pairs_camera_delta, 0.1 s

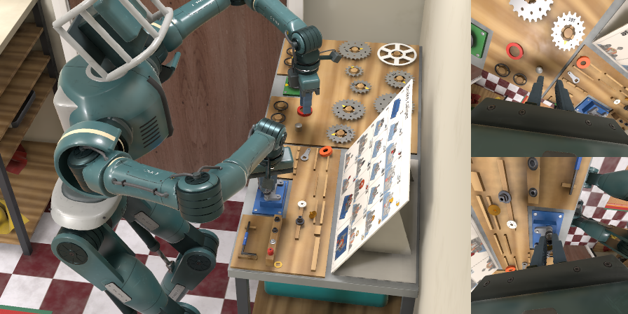R 78 70 1933, 1 58 81, -99 14 -9, 12. L 188 -138 2106, 4 74 67, 16 65 -74, 24. Base. Camera 1428, -5 -74 -67

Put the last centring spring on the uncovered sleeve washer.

R: position x=+0 y=+2 z=+2 rotation rx=+0.8 ry=-0.1 rz=+0.4 grip=-5 | L: position x=+0 y=+0 z=+0
